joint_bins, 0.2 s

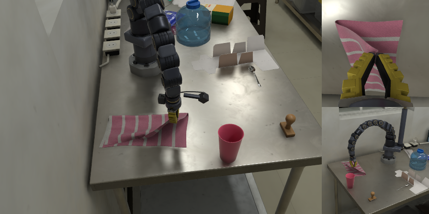R joints 15 19 19 17 -21 21 -61, 371 -264 103, -9 12 -99, 43 -89 -15, 0. Camera 827 -797 791, -51 53 -68, 76 64 -7

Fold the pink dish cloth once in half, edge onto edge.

136 141 114 114 168 140 90 0
